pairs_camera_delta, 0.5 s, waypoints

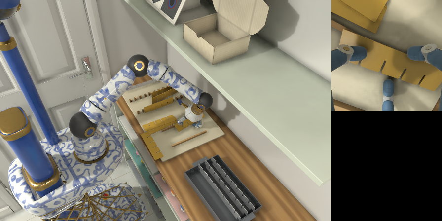R 115 54 1466, -22 39 89, 88 -32 36, 63, tips 0 -39 141, 34 21 141, -33 22 143. Base. Camera 1126, -1 -70 -72

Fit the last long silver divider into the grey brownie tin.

position x=+10 y=-15 z=-37 rotation rx=+0.0 ry=-0.1 rz=+0.1 grip=+2 thumb thumb_x=+0 thumb_y=-1 thumb_z=+1 index index_x=+0 index_y=+0 index_z=+1 middle middle_x=-2 middle_y=-2 middle_z=-1 | base forward=+0 left=+0 turn_left=+0.0
